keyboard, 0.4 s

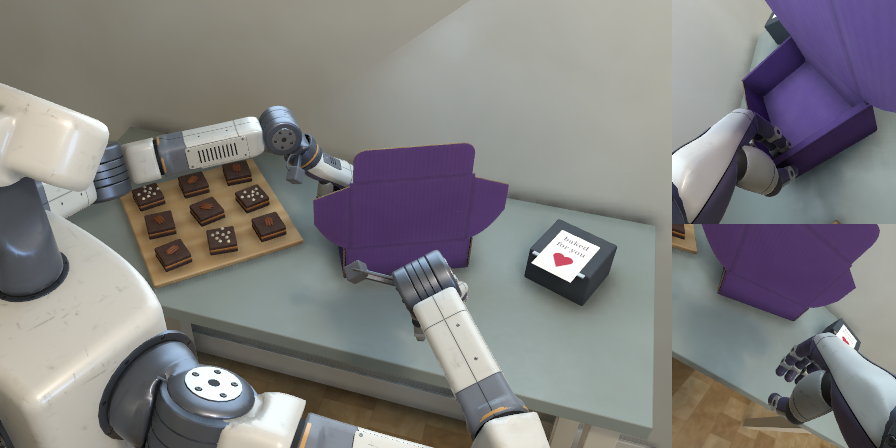R 129 895 789, 0 100 0, 32 0 95, 23, tips 15 27 124, 21 66 125, 4 66 125, -12 67 122, -28 69 109. L -1 958 1128, 0 100 0, -99 0 -11, 5, tips 15 -34 124, 23 -53 125, 6 -53 125, -10 -40 64, -21 -39 57. Camera 1835, -1 66 75, 100 1 0

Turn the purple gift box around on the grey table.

L> a10 s41 q14 x5 thumb 1 -1 -1 index 0 2 -1 middle -1 2 -1 ring 0 0 -4 little 0 0 -2
